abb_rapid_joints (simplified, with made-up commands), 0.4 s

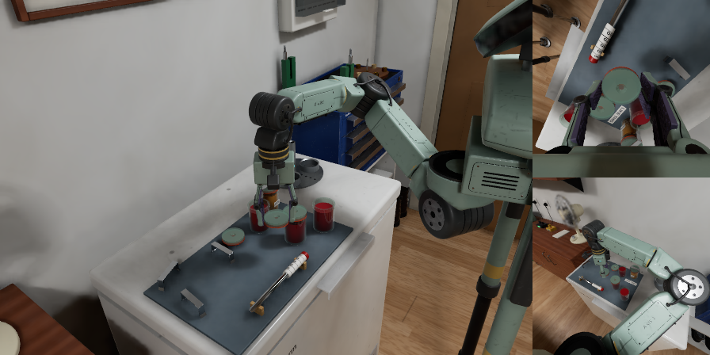R joints 47 113 -67 116 -59 98 -36, 586 124 129, 1 0 -100, 92 38 1, 56. Torso joints 582. Base. Camera 256 806 659, 40 -77 -50, -90 -43 -6
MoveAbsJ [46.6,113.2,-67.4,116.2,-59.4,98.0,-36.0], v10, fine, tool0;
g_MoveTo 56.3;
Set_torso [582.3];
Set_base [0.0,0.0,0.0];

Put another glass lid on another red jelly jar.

MoveAbsJ [56.8,111.5,-59.2,119.7,-55.3,103.6,-32.3], v200, fine, tool0;
g_MoveTo 51.7;
Set_base [-0.1,0.1,0.0];
